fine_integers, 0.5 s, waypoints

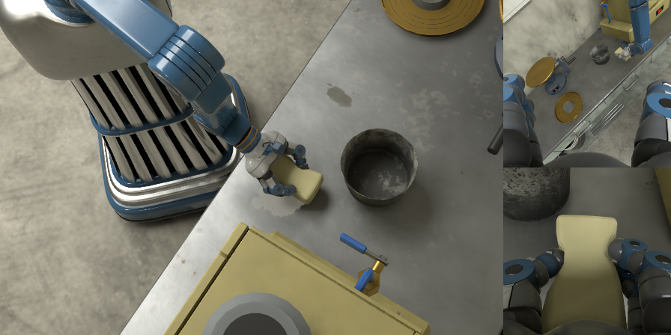R 360 -513 52, 57 -56 -60, -70 -72 0, 40, tips 0 -31 115, 15 29 117, -16 33 118. L 336 81 585, 29 -87 -39, -92 -14 -37, 115, tips 0 72 116, 15 -71 117, -15 -71 117. Camera 341 -1036 1465, -4 37 -93, 97 -20 -12
36008,-51280,5212,23580,-9591,11790,3964,0,-3138,11548,1506,2921,11693,-1553,3252,11770,33592,8118,58546,15527,-17024,13921,11460,0,7198,11557,1520,-7067,11728,-1520,-7067,11728

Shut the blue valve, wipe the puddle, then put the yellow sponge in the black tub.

38947,-51871,15212,24417,-8735,11714,2588,0,-2709,11454,1491,2633,11701,-1522,2662,11578,33496,8150,58585,15522,-17019,13926,11460,0,7198,11557,1520,-7067,11728,-1520,-7067,11728
